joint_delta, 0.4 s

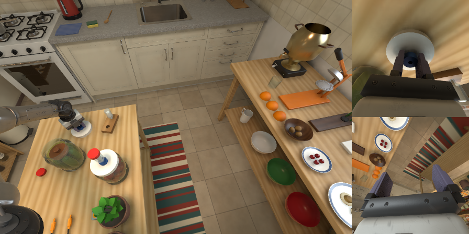R joints 93 55 -76 71 88 -103 107, 599 -456 427, 4 4 -100, -100 0 -4, 94. L joints 30 81 -76 63 -72 46 54, 293 734 36, 0 -1 -100, 99 -16 0, 29. Torso joints 480. Base. Camera 220 40 777, 47 30 -83, 54 -84 0

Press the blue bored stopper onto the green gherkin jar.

R503501500498499496496500 L492486493497495487504471 T499 B500500500
